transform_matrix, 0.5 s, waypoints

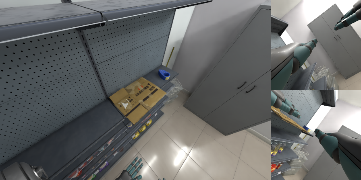R 190 -127 1145, 59 12 -80, 78 17 60, 28, tips 55 104 74, 26 141 100, 5 154 102, -17 145 98. L 203 40 1150, 60 -17 -78, -75 21 -62, 28, tips 56 -104 74, 27 -140 101, 5 -154 102, -17 -142 101. Base. Head 31 49. Camera 226 40 1921, 56 34 -76, 51 -86 0
right matrix: -0.206 0.780 0.591 0.190 0.978 0.171 0.116 -0.127 -0.011 0.602 -0.799 1.145; gripper: 0.028; thumb: 0.055 0.104 0.074; index: 0.026 0.141 0.100; middle: 0.005 0.154 0.102; ring: -0.017 0.145 0.098
left matrix: -0.272 -0.754 0.598 0.203 -0.962 0.213 -0.169 0.040 -0.001 -0.621 -0.784 1.150; gripper: 0.028; thumb: 0.056 -0.104 0.074; index: 0.027 -0.140 0.101; middle: 0.005 -0.154 0.102; ring: -0.017 -0.142 0.101
base: 0.000 0.000 0.000
head: 0.541 0.862

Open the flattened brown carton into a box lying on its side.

right matrix: -0.207 0.780 0.590 0.190 0.978 0.171 0.117 -0.127 -0.010 0.602 -0.799 1.146; gripper: 0.029; index: 0.027 0.143 0.097
left matrix: -0.271 -0.754 0.599 0.204 -0.962 0.214 -0.167 0.040 -0.002 -0.621 -0.783 1.150; index: 0.027 -0.142 0.098; middle: 0.005 -0.153 0.102; ring: -0.017 -0.145 0.097
base: 0.106 -0.032 0.284
